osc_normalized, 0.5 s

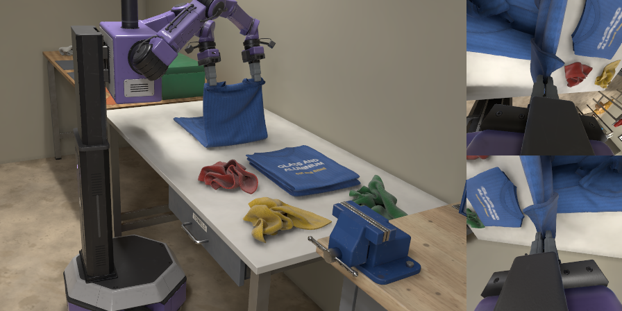R 544 -72 1051, 6 -34 -94, -15 93 -34, 7. L 341 -105 1051, 6 -33 -94, 16 -93 34, 7. Base. Camera -332 -1977 1546, 36 86 -37, 93 -37 5

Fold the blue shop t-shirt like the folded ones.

[-0.056, -0.293, 0.000, 0.000, -0.006, -0.138, 0.91, -0.067, -0.178, -0.002, 0.004, 0.000, -0.138, 0.84, -0.001, 0.000, 0.144]
